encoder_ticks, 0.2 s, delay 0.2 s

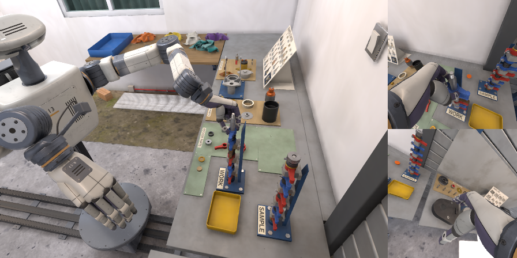R joints 121 47 -96 98 85 -81 51, 589 -210 404, 0 0 -100, 100 0 0, 96, tips 15 -12 123, 21 106 124, 4 106 125, -13 107 122, -28 104 102. L joints 103 40 -97 91 56 -79 120, 706 219 300, 41 -28 -87, -57 -82 0, 12, tips 15 -27 124, 15 -65 126, 7 -43 71, -10 -40 63, -21 -39 57. Torso joints 654. Camera 906 -331 833, -41 62 -67, 87 48 -9
3425,2583,959,3161,3010,1131,2634,96,15,-12,123,21,106,124,4,106,125,-13,107,122,-28,104,102,3223,2504,947,3081,2681,1155,3413,12,15,-27,124,15,-65,126,7,-43,71,-10,-40,63,-21,-39,57,654

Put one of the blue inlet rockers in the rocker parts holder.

3426,2583,960,3160,3011,1130,2633,96,15,-12,123,21,106,124,4,106,125,-13,107,122,-28,104,102,3291,2486,967,3042,2743,1116,3356,0,16,-45,119,18,-45,119,7,-43,67,-10,-40,59,-21,-39,54,653
